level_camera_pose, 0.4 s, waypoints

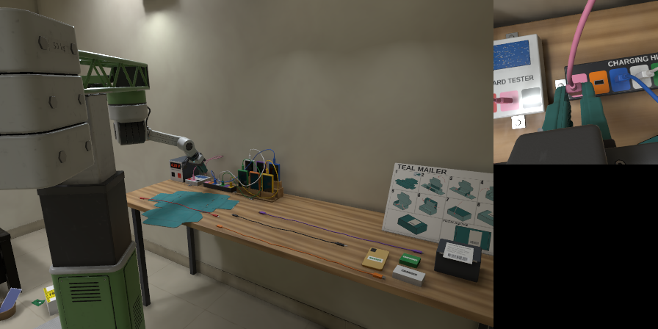R -276 515 1917, 35 81 47, 82 -2 -57, 15. Base. Camera 626, -1 25 97, 100 3 0
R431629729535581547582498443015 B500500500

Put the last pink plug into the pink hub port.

R433638731538577552581500441000
